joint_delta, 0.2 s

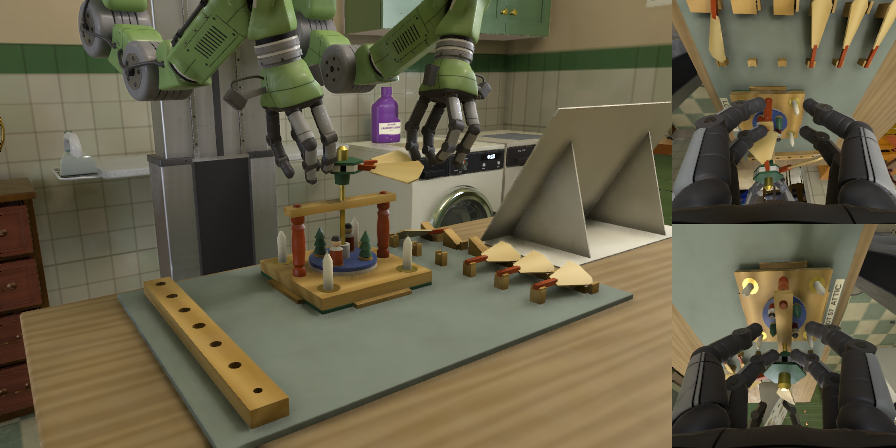R joints -12 -27 78 65 136 147 -41, 442 -56 193, 0 26 -97, -100 0 0, 47, tips 18 -31 146, 18 32 147, -18 15 147, -18 -14 147. L joints 4 -26 79 63 74 -146 -120, 471 163 193, 7 -24 -97, 100 0 7, 40, tips 18 28 147, 18 -28 147, -18 -28 146, -18 28 146. Torso joints 825. Base. Camera 1112 -437 309, -82 52 -25, 54 84 -1

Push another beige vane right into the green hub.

R498499500501499501502501t500499500i500500500m500500500r500501500 L489502494503488504503501t500500500i500500500m500501500r500500500 B500500500
